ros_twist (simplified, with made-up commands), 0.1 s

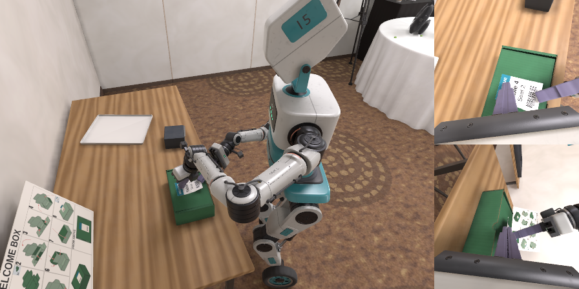R 431 130 100, 52 81 -28, 32 12 94, 0. L 511 167 96, 33 -20 -92, -71 -69 -11, 0. Base. Camera 301 887 953, 6 -76 -65, -100 -7 0

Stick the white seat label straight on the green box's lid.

right_twist: {linear: {x: 0.000, y: 0.000, z: 0.000}, angular: {x: 0.00, y: 0.00, z: 0.00}}
right_gripper: {position: 0.014}
left_twist: {linear: {x: 0.000, y: -0.001, z: -0.005}, angular: {x: 0.00, y: 0.00, z: 0.00}}
left_gripper: {position: 0.000}
cmd_vel: {linear: {x: 0.000, y: 0.000}, angular: {z: 0.00}}
